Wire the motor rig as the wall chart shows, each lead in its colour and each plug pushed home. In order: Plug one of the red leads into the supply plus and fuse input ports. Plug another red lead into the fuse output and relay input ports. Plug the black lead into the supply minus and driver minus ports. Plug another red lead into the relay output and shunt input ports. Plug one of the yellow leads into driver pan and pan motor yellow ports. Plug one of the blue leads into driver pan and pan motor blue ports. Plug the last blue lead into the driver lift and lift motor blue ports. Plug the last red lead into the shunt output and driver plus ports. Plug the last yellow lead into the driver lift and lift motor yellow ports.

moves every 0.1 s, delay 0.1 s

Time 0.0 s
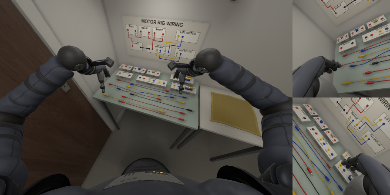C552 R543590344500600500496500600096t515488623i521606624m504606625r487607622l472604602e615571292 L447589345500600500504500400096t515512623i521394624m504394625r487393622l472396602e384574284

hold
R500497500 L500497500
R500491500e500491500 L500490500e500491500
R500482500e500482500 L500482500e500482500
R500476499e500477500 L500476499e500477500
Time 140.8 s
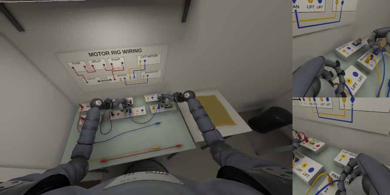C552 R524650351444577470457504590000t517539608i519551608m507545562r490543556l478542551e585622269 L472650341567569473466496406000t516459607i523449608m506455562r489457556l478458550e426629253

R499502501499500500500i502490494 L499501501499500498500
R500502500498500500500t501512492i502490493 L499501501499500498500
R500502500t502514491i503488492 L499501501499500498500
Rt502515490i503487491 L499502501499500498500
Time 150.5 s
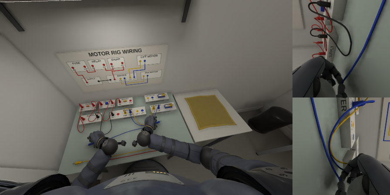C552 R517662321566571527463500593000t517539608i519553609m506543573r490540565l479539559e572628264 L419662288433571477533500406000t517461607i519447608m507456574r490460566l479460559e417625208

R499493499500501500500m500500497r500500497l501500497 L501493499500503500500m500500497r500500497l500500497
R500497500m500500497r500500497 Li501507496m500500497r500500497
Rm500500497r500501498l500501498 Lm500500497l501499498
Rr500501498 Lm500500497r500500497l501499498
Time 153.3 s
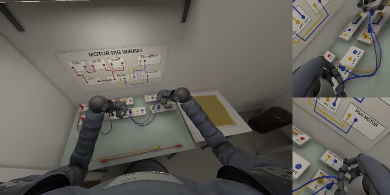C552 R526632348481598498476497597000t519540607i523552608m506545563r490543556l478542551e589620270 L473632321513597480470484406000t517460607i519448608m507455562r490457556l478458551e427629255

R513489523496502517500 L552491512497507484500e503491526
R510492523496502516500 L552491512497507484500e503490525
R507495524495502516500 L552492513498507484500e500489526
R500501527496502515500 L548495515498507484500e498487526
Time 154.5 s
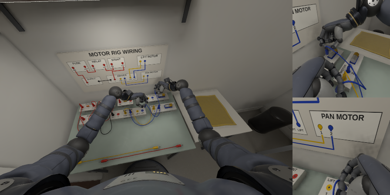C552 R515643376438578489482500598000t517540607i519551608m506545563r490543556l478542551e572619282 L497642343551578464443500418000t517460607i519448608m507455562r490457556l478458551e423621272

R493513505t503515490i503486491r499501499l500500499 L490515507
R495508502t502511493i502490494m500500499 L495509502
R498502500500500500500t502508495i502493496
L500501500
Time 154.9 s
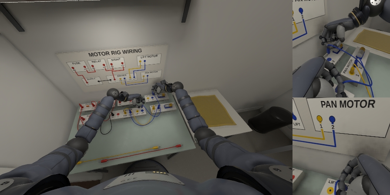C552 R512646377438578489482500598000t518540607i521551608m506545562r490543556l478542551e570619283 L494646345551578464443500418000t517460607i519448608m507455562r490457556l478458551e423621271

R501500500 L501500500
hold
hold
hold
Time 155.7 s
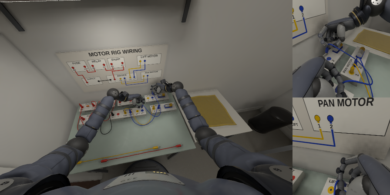C552 R512646377437576486487507599000t519540607i525550608m506545562r490543556l478542550e572617284 L494646345553575460443497418000t517460607i519448608m507455562r490457556l478458551e423620273

R501500500491506501500 L500501500494500498500
R500501499490506501500 L500500500494500498500
R500501499490506501500 L499500500494500498500
R500500499491505501500 L500500500494500498500
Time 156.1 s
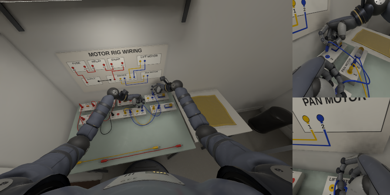C552 R513646377434573481495521598000t519540607i525550608m506545562r490543556l478542550e571616286 L494646345555569454443491418000t517460607i519448608m507455562r490457556l478458551e424619275

R500500500492504500500 L500500500494500498500
R500500500494504500500 L500501499495500498500
hold
R500500499499501500500 L500500500
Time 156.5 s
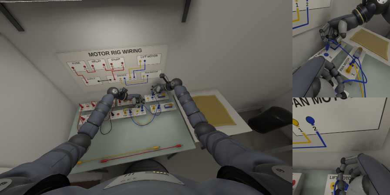C552 R512647377433571478500530596000t519540607i525550608m506545562r490543556l478542550e570615287 L494646345557565449443487419000t517460607i519448608m507455562r490457556l478458551e425619275

hold
hold
R499503498 L500502498
R497507497 L500504497
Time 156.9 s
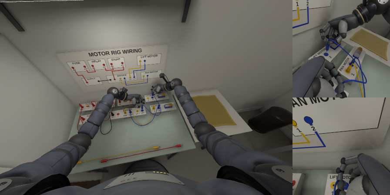C552 R512647377433571478501530595000t519540607i525550608m506545562r490543556l478542550e570616287 L494646345557565449443487419000t517460607i519448608m507455562r490457556l478458551e425619275

R498508498 L500505498
R500506501 L500504500
R502505502500500501500e503498502 L500504501
R502504502e506496503 L500504501
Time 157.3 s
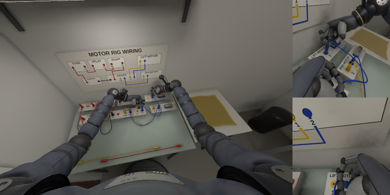C552 R512650376432570478501530595000t519540607i525550608m506545562r490543556l478542550e570616287 L494648344557565449443487419000t517460607i519448608m507455562r490457556l478458551e426619275

R502502501499500502500e506496503 L500503501499500500500
R501501500e505497502 L500502501
R501502500499500502500e503499501 L500502501499500501500
R501501500499500502500 L500502500
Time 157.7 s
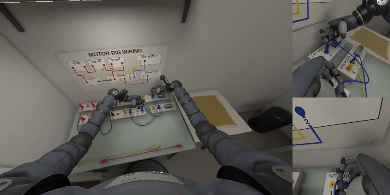C552 R512651377430568477500531595000t519540607i524550608m506545562r490543556l478542550e572615288 L494650345557564448443486419000t517460607i519448608m507455562r490457556l478458551e426619276

R501501500499500502500 L500502500499500501500
R501502500499500502500 L500502500
hold
Rt499509494i496494496 L501502500499500500500
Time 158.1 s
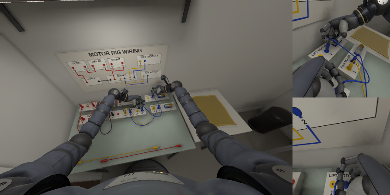C552 R513651377429566476499532595000t519540607i524550608m506545562r490543556l478542550e572615288 L494650345556564448443485419000t517460607i519448608m507455562r490457556l478458551e426619276

Rt500511493i497493495m500500501
Rt500513492i497492494 L500501501
Rt501514492i499489493
Rt503515491i503486491
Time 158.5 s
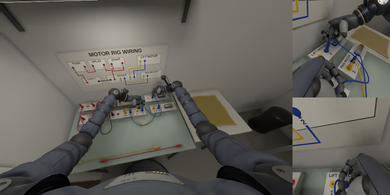C552 R513651377429566477499532595000t516540607i519552608m506545563r490543556l478542550e572615288 L494650345556564447443484420000t517460607i519448608m507455562r490457556l478458551e426619277

R500503501t504517490i504485490 L500502500
R500507501t504517489i503485489 L500506500
R500511500 L500512500
R500514499 L500515500
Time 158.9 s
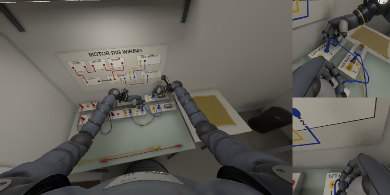C552 R513652378429566477499532595000t516540607i519552608m506545563r490544556l478542550e572615289 L494652345556564448443484419000t517460606i519448608m507455562r490457556l478458551e427619277

R499517499 L500516501
R499521499 L499519501
R499524499 L499520501i503514490
R499524498 L499518501t502483491i503514491
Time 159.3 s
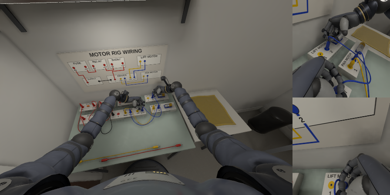C551 R513653379429567479500530595000t517539606i520551607m506545563r490544556l478541549e571615291 L494654347557564448443486419000t518461605i519449607m507455562r490457556l478458551e428619279

hold
Lt502483492
Ri503486491
hold
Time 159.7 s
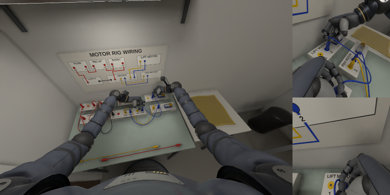C551 R513653380430568479500529596000t517539606i519551607m506545563r490544556l478541549e571615291 L494654348557564449443486419000t518461605i520449607m507455562r490457556l478458551e428619280

R501523499
hold
R500523500
R498523501
R497523499
R496523497
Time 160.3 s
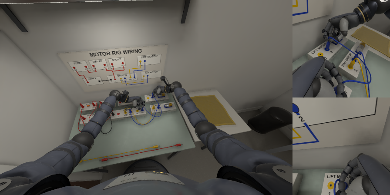C551 R513653380430568479501530596000t517539606i519550607m506545563r490544555l478541548e571614292 L494654348557564449443486419000t518461605i520449607m507455562r490457556l478458551e428619280

R498523495
R500523495
hold
R499522498
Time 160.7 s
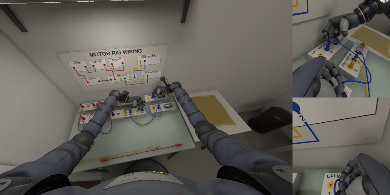C551 R513653380430568479500529596000t517539606i519551607m506545563r490544556l479541548e571615291 L495654347557564449443486419000t518461605i520449607m507455562r490457556l478458551e428619279

hold
hold
R498517498
R498512497
R498513497
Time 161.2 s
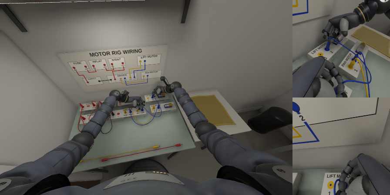C551 R513653379430568479500530595000t516539606i519551607m506545563r490544556l478541549e571615291 L494654347557564449443486419000t518461605i520449607m507455562r490457556l478458551e428619279

R499515498
R499520498
R499524498
R498525498
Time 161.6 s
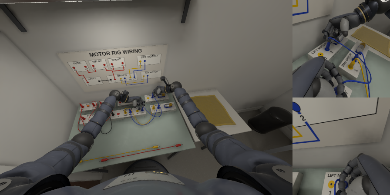C551 R513653379430568479500529596000t516539606i519551607m506545563r490544556l478541549e571615291 L494654347557564449443486419000t518461605i520449607m507455562r490457556l478458551e428619279

hold
hold
R500524497
R501524497
